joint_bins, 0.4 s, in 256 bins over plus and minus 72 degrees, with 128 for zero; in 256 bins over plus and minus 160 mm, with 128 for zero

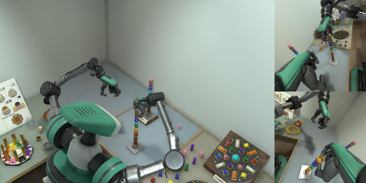R joints 128 37 -74 98 122 -78 2, 454 1 1050, -19 6 -98, 33 94 -1, 10, tips 18 29 106, 18 63 109, 7 45 64, -10 42 57, -22 42 52. L joints 125 74 -65 111 127 -87 10, 420 197 1066, -23 -22 -95, -69 72 0, 24, tips 16 -19 106, 17 -74 107, 6 -43 74, -10 -40 66, -21 -39 59. Torso joints 109. Base. Camera -437 -871 2257, 55 54 -64, 72 -69 4

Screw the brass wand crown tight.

156 131 108 152 94 129 228 0 128 129 128 128 127 128 128 128 128 127 129 127 128 128 128 128 128 128 128 128 128 128 64 128 128 128 128 128 128 128 128 128 128 128 128 128 128 128 129 128 128 128
